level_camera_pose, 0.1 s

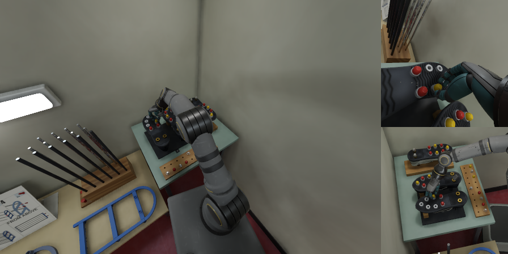R -209 544 548, 0 100 0, -92 0 40, 19, tips 13 23 104, 20 54 106, 5 55 105. Base. Camera 1490, 0 75 66, 100 0 0
R448636387500600500408500540019t500500500i500500500m500500500 B500500500

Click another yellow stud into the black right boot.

R448635387500600500408500540006t500506500i500493499m501495500
